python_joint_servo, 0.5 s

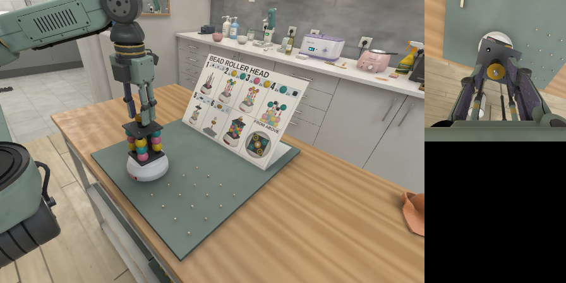R joints -82 113 56 118 53 106 -59, 549 81 203, 0 0 -100, 18 -98 0, 42. Torso joints 602. Base. Camera 241 -349 470, 69 44 -57, 57 -82 6
arm.servo_j([-1.427, 1.969, 0.978, 2.055, 0.924, 1.849, -1.022])
arm.gripper.move(0.042)
torso.move(0.602)
base.move(0.000, 0.000, 0.000)

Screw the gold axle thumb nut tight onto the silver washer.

arm.servo_j([-1.431, 1.977, 0.983, 2.057, 0.920, 1.842, -2.084])
torso.move(0.603)
